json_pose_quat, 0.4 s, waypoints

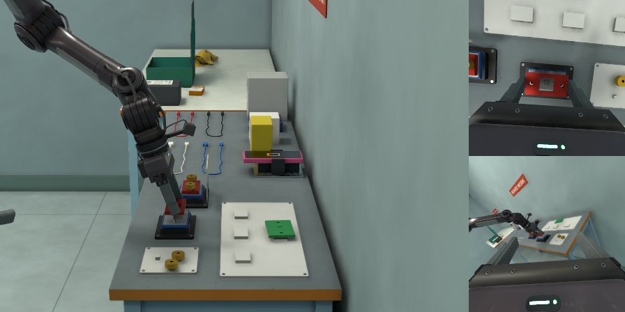R 306 -183 249, 51 86 -7, 76 -49 -44, 110. L 423 336 57, 33 9 -94, 27 -96 0, 78. Base. Camera 963 -1161 651, -25 92 -29, 96 26 0
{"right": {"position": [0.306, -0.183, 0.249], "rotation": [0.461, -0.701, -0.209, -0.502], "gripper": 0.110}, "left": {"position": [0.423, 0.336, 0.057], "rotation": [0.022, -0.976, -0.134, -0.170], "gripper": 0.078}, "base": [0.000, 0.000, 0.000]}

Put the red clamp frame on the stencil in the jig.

{"left": {"position": [0.423, 0.336, 0.052], "gripper": 0.070}}
